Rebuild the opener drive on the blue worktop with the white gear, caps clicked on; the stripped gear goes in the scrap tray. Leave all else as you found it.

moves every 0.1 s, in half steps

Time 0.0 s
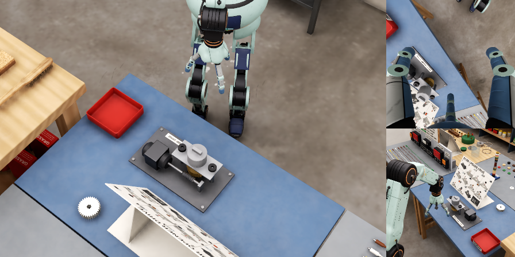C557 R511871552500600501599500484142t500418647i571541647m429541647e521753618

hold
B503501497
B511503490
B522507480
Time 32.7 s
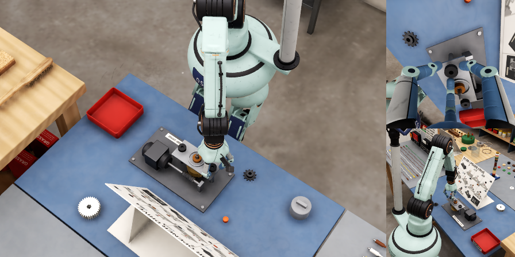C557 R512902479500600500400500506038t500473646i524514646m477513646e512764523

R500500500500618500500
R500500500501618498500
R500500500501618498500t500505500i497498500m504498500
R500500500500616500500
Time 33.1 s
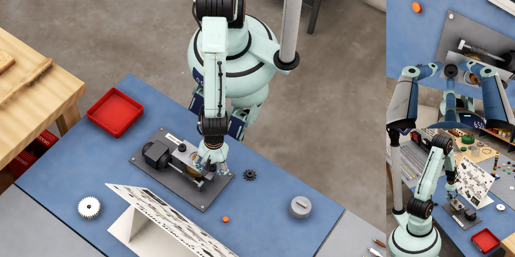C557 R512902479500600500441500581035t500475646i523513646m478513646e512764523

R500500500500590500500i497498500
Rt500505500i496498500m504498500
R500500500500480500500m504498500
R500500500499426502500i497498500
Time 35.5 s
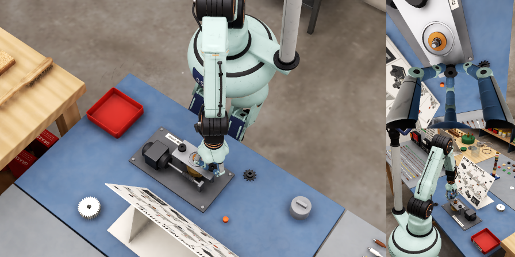C557 R511901479500600500599500515022t500481646i516510645m484509645e512764523

R502498501499382502500
R501498503499384502500
R501498503500382500500t500507497i492495496m509496496
R501498503500384500500t500501500i499500500m500499500
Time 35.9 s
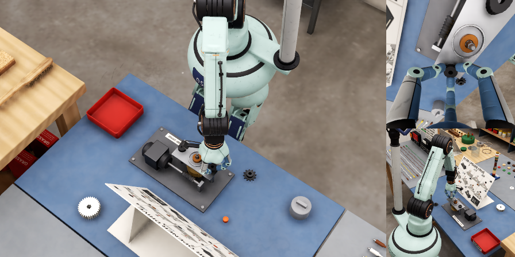C557 R512901479500600500552500585022t500481646i517509645m484509646e512764523

R499498502500408500500t500498500i502501500m498501500
R500500500500454500500t500496500i503502500m496502500
Rt500494500i505503500m495504500
Rt500493500i506503501m494505501
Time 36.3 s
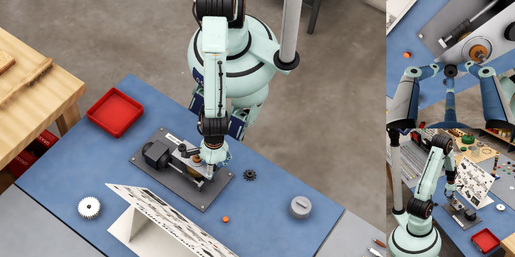C557 R512901479500600500524500597032t500475646i521512646m479511646e512764523

Rt500496500i504502501m496503501
R500500500500528500500
R500500500500574500500
R500500500500606500500
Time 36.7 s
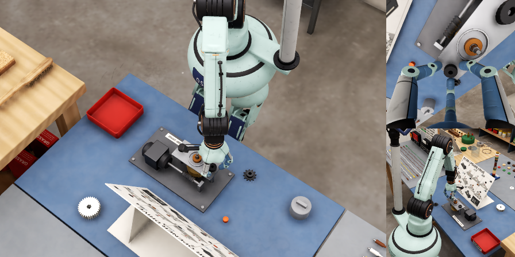C557 R512901479500600500547500588038t500472646i524513646m477513647e512764523

R500500500500616500500
R500500500501618498500
R500500500501618498500
R500500500500616500500
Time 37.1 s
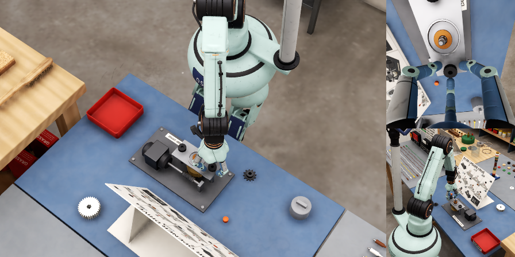C557 R512901479500600500600500509038t500472646i524513646m477513647e512764523

R500500500500618500500
R500500500501618498500
R500500500501616498500
R500500500501618498500
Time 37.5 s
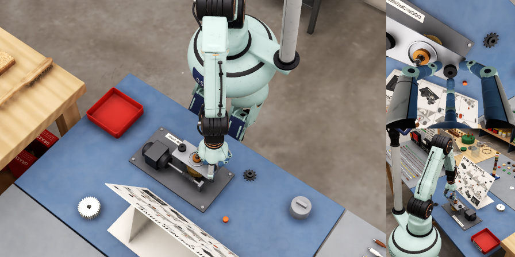C557 R512901479500600500571500429038t500472646i524513646m477513647e512764523

R500500500500620500500
R500500500500618500500
R500500500501616498500
R500500500501618498500
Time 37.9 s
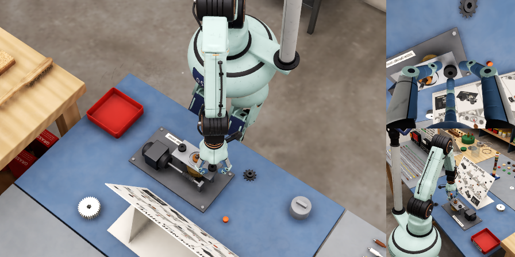C557 R512901479500600500490500400038t500472646i524513646m477513647e512764523

R500500500500618500500
R500500500500618500500
R500500500499616497500
R499500502499616497500
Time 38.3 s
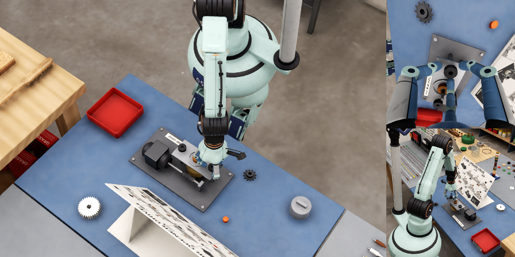C557 R512901479500600500417500445038t500472646i524513646m477513647e512764523

R499500502500618500500
R500500500500616500500
R501500498501616498500
R500500500501618498500
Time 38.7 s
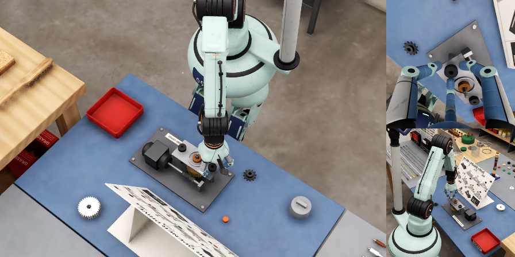C557 R512901479500600500404500528038t500472646i524513646m477513647e512764523

R500500500500620500500
R500500500500618500500t500504500i496498500m505498500
R502500501500618500500
R500500500500590500500t500504500i496498500m505497500
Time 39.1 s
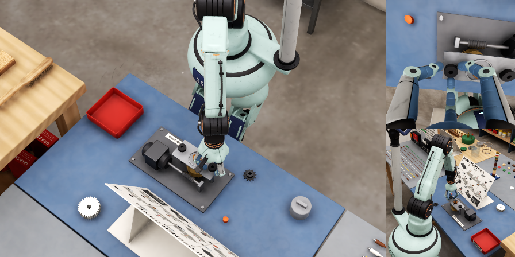C557 R512901479500600500459500591032t500476646i521512647m480512647e512764523

Rt500504500i496498500m504497500
R500500500500480500500t500504500i496498500
R500500500500426500500t500501500i498499499m502499499
R500500500500394500500t500505498i492495496m509495496
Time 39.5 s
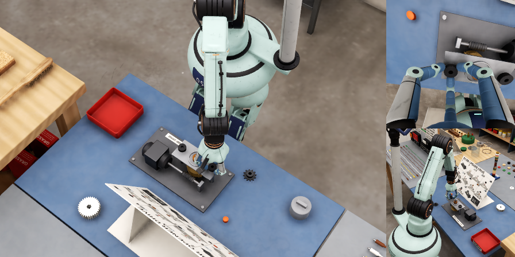C557 R512901479500600500436500577026t500479646i518511647m483510647e512764523

R500500500500384500500t500511495i485490492m516491492
R500500500499384502500t500515493i481488489m520489488
R501498498499384502500m519490489
R501498498500384500500t500513494
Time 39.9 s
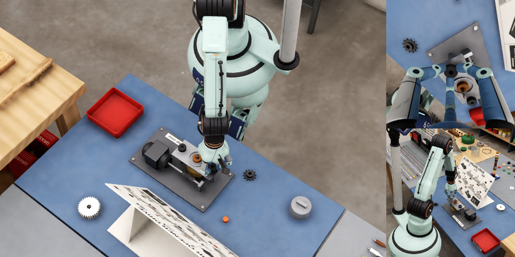C557 R512901479500600500400500500022t500481645i516511646m484508646e512764523

R501498498500382500500t500512494
R503498499500384500500i483488489m519491489
R503498499499382502500
R502498501499384502500
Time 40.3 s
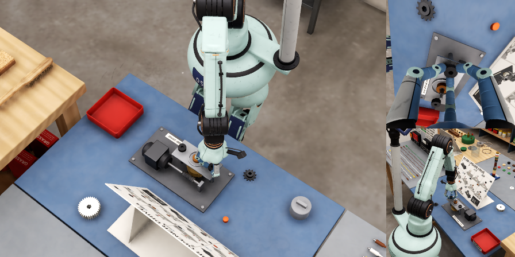C557 R511901479500600500427500432022t500481645i516511645m484508646e512764523

R502498501500382500500
R502498501500382500500
R502498501500384500500
R502498501499384502500
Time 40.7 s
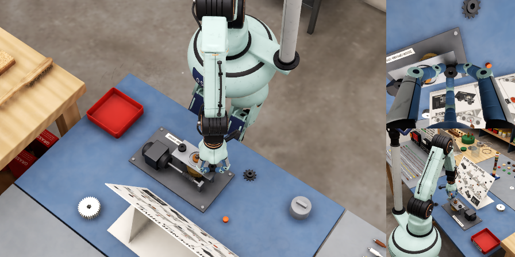C557 R511901479500600500517500401022t500481645i516511645m484508646e512764523

R502498501499384502500
R504498501500382500500
R502498501502384501500i484488490m521492488
R501498503499384502500
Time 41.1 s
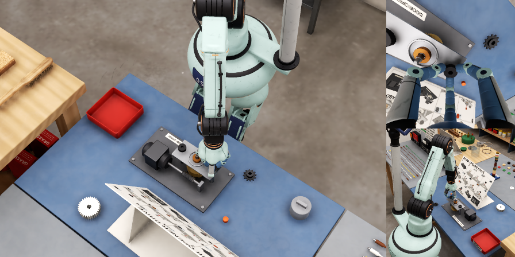C557 R512901479500600500587500450021t500481645i516510645m484508646e512764523

R501498503499384502500
R501498503499384502500
R501498503502384501500
R501498503502382501500
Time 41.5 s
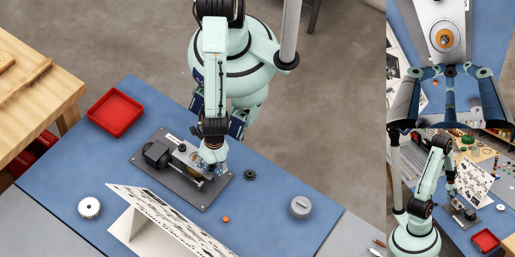C557 R512901479500600500594500535021t500480645i516510645m484508646e512764523

R499498502499384502500
R499498502499384502500t500507497i491494496m510496495
R499498502500382500500t500499500i499500500m500500501
R500498500500410500500t500498500i502501500m498501500
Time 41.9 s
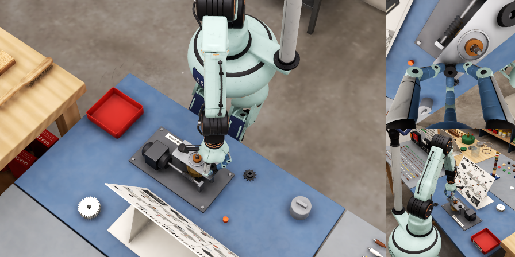C557 R512901479500600500543500590023t500480646i517510646m484508646e512764523

R500498500500456500500t500496500i503502500m497502500
Rt500496500i504502500m497503500
Ri503501500m497502500
Ri503501500m496503500
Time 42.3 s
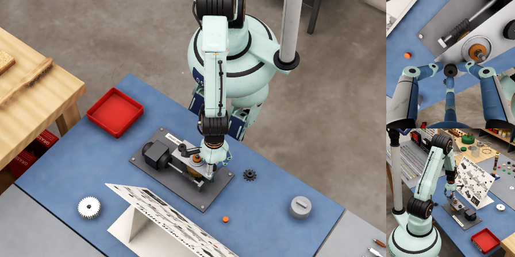C557 R512901479500600500525500597032t500475646i520513646m480511646e512764523

R500500500500526500500t500498500i503501500
R500500500500574500500m497503500
R500500500500606500500t500498501i502501501
R500500500500614500500
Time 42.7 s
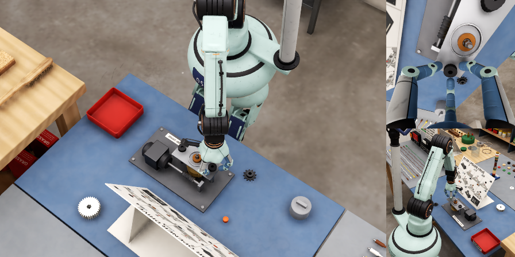C557 R512901479500600500574500568038t500473646i523514646m477513646e512764523

R500500500501618498500
R500500500501618498500
R500500500500618500500
R500500500500616500500
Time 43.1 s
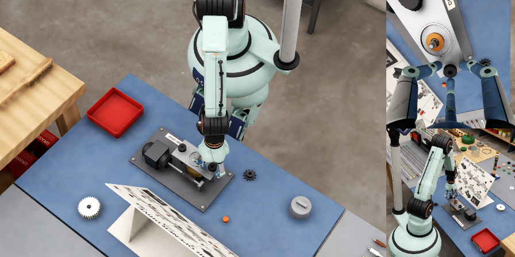C557 R512901479500600500600500497039t500472647i524514647m476514646e512764523

R500500500501618498500
R500500500501618498500
R500502500500616500500
R500502500500616500500
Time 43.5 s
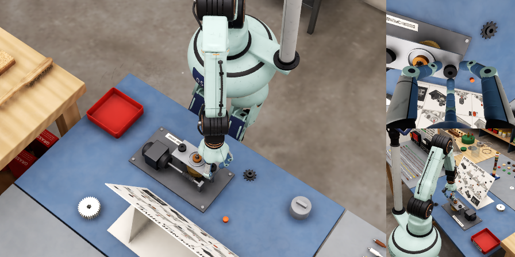C557 R512901479500600500553500415039t500472647i524514647m476514646e512764523

R500500500501618498500
R500498500499616497500
R500500500498616499500
R500500500500616500500
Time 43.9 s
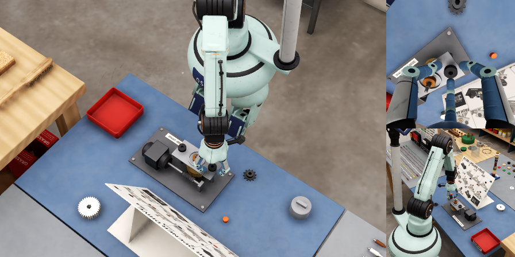C557 R512901479500600500468500405039t500472647i524514647m476514646e512764523

R500500500501618498500
R500500500501618498500
R500500500501616498500
R500500500500616500500
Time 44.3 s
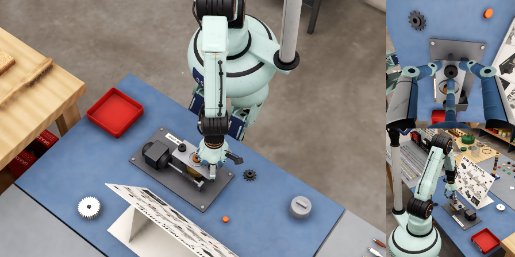C557 R512901479500600500407500464039t500472647i524514647m476514646e512764523

R500500500500618500500
R500500500501618498500
R500500500499616497500
R500500500500618500500
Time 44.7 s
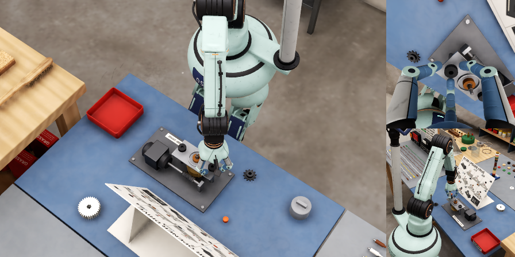C557 R512901479500600500413500549039t500472647i524514647m476514646e512764523

R500500500500618500500t500505500i495497500m503498501
R500500500500616500500
R499500502500588500500t500505500i495497500m504498500
R500500500t500505500i496497500m505497500
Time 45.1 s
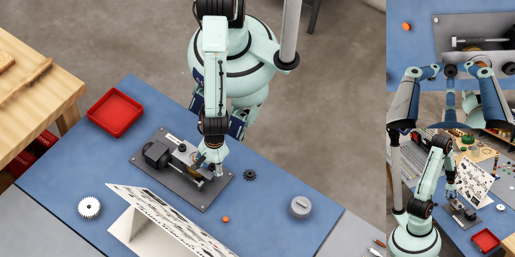C557 R512901479500600500467500594030t500478647i519511647m479512647e512764523

R500500500500478500500t500502499i497498498m504498498
R500500500500424500500t500508497i490494495m510494496
R500500500500394500500t500512494i484490491m515491492
R500500500499384502500t500516493i481487489m518490490
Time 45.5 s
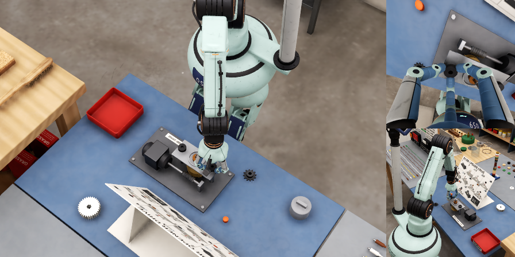C557 R511901479500600500421500561022t500481646i516511646m484509645e512764523

R502500501499384502500t500514493
R502498501500384500500
R500498500500382500500
R502498501499382502500t500513494
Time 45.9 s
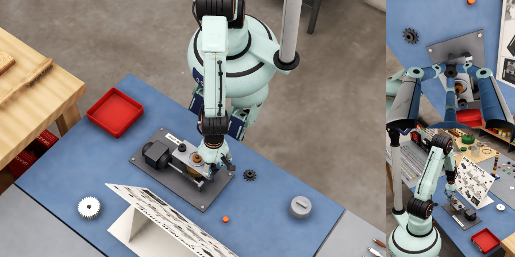C557 R511901479500600500402500478021t500481645i516511646m484509645e512764523

R502498501499384502500i483486489
R502498501500384500500
R502498501500382500500
R502498501499382502500
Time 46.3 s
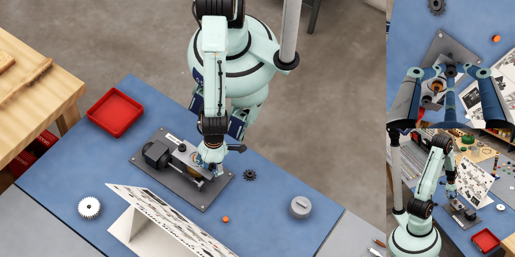C557 R511901479500600500445500417021t500482645i516511646m484509645e512764523

R502498501499384502500
R502498501501382503500m518491490
R502498501502382501500
R502498501500384500500
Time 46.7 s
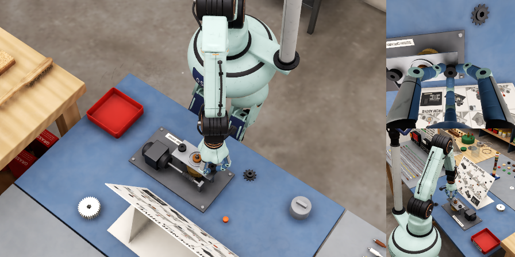C557 R512901479500600500538500408021t500481646i515511646m484509645e512764523

R502498501499384502500i485486490
R502498501499382502500
R502500501500384500500
R501500503500382500500
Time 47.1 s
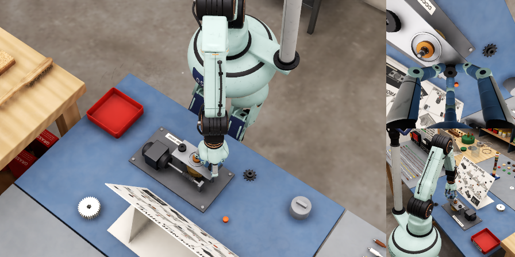C557 R512901479500600500595500470021t500481646i516510646m484508645e512764523

R501498503499382502500
R501498503499382502500
R499498502499384502500
R500498500499384502500
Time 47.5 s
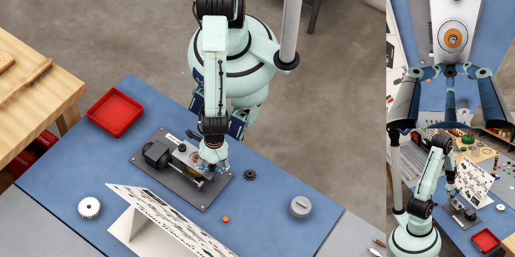C557 R512901479500600500584500555021t500480646i516510646m484508645e512764523

R500498500499382502500t500507497i492493496m510496496
R500500500500384500500t500499500i499500500m499500500
R500500500500410500500t500498500i502501500m498501500
R500500500500456500500t500496500i503502500m496502500
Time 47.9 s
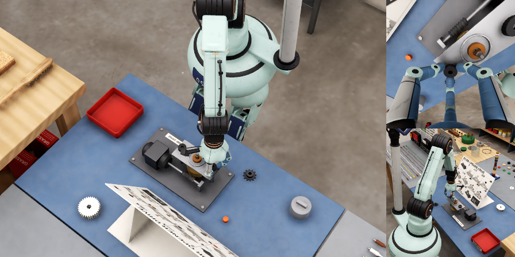C557 R512901479500600500527500596026t500478646i517511646m482509646e512764523

Rt500494500i506502500m495504500
R500500500t500494500i507503500m494504501
Rt500497500i505502500m496503501
R500500500500526500500i502501500
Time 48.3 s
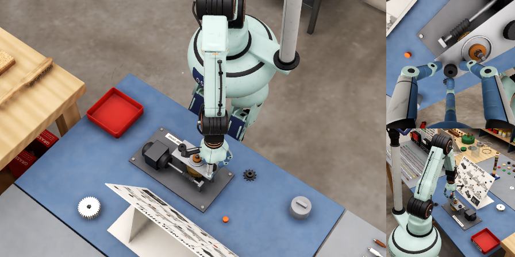C557 R512901479500600500527500596038t500473646i524514646m477513646e512764523

R500500500500572500500
R500500500500604500500m499501500
R500500500500614500500
R500500500501614498500
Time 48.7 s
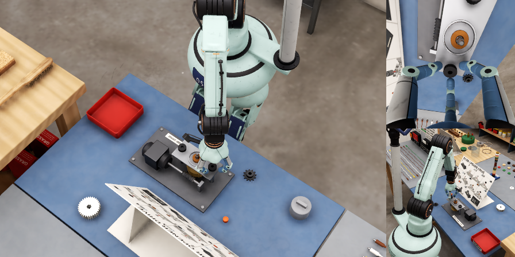C557 R512901479500600500585500552039t500473646i524514646m476514646e512764523

R500500500501614498500
R500500500501616498500
R500500500501614498500
R500500500500616500500
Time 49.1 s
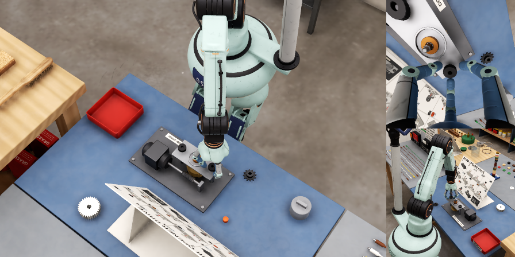C557 R512901479500600500595500469039t500473646i524514646m476514646e512764523

R500500500500616500500
R500500500501614498500
R500500500501614498500
R500500500501616498500
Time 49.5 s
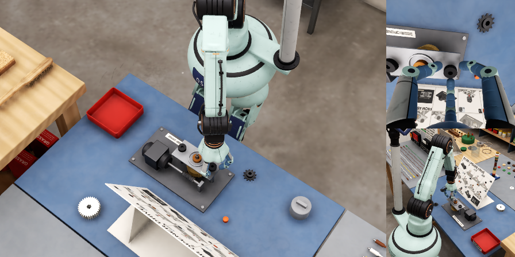C557 R512901479500600500538500408039t500473646i524514646m476514646e512764523

R500500500501614498500
R500500500500616500500
R500500500500614500500
R500500500501614498500
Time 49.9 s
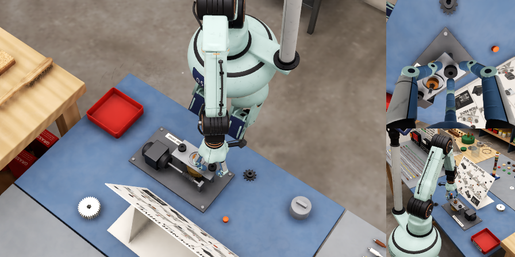C557 R512901479500600500455500411039t500473646i524514646m476514646e512764523

R500500500501614498500
R500500500500616500500
R500500500500614500500
R500500500498614499500
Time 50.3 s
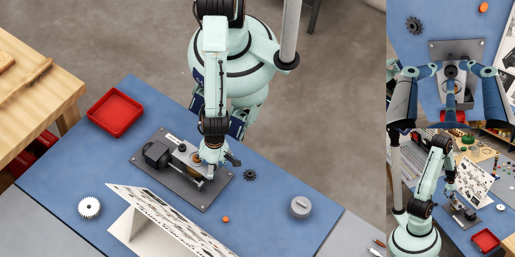C557 R512901479500600500403500476039t500473646i524514646m476514646e512764523

R499500502499616497500
R500500500501616498500t500504500i497498500m504498500
R500500500500614500500
R500500500500586500500i497498500
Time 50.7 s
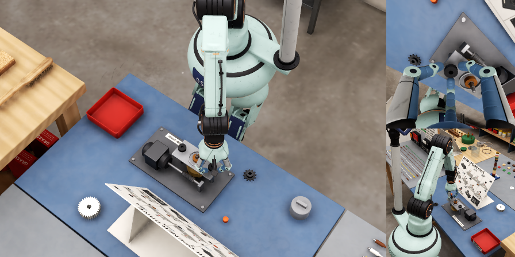C557 R512901479500600500417500556033t500476646i521512646m479512646e512764523

Rt500504500i496498500m504498500
R500500500500480500500t500504500m504498500
R500500500500426500500i496498500
R500500500499396502500t500502499i496498498m504498498
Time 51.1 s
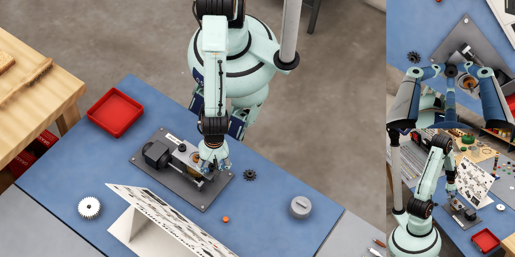C557 R512901479500600500406500533026t500480646i518511647m482510646e512764523

R500500500499386502500t500508497i489493495m510494495
R500500500500386500500t500513493i483489490m517490490
R500500500500388500500t500514493i482488489m518490489
R500498500499386502500i483488490m518490490
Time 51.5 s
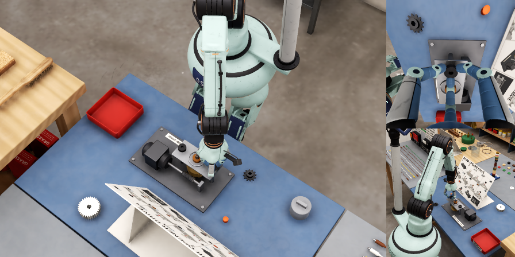C557 R512901479500600500413500450022t500482645i516511645m484509645e512764523

R500498500499384502500
R502498501500386500500i484488490
R502498501500386500500t500512494m518491490
R502498501499386502500
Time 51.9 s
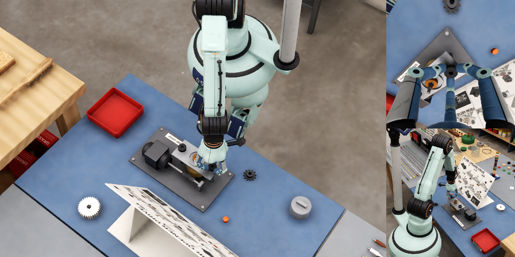C557 R511901479500600500480500402022t500482645i516511645m484509645e512764523

R502498501499386502500
R502498501499386502500
R502498501501386503500
R502498501501386503500
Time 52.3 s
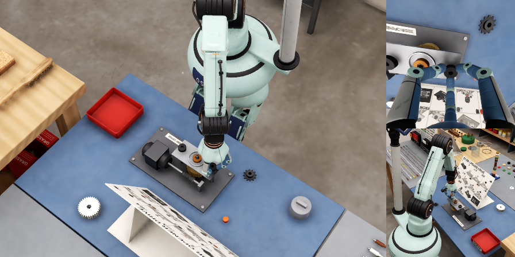C557 R511901479500600500552500415022t500482645i516511645m483509645e512764523

R502498501500384500500
R502498501500386500500
R502498501499388502500
R502498501499384502500
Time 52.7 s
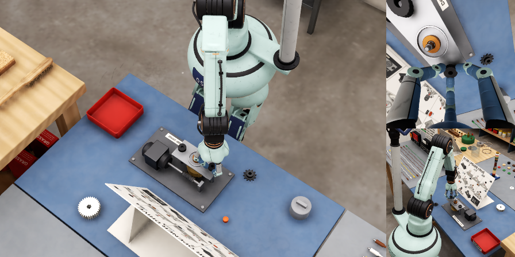C557 R512901479500600500599500484022t500481645i516510645m484508645e512764523

R501498503500386500500
R501498503500386500500
R500498500499386502500
R500500500499386502500
